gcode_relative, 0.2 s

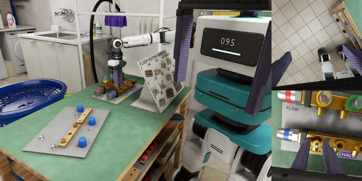R 214 -630 876, -1 0 -100, -90 -44 1, 29. L 474 183 1207, 0 0 -100, 0 -100 0, 128. Base. Camera 737 354 1328, -51 -76 -41, -83 55 1

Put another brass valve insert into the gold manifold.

T1 G91 G1 X0.8 Y-0.2 Z7.2 A0.0 B0.0 C0.0 S34.9
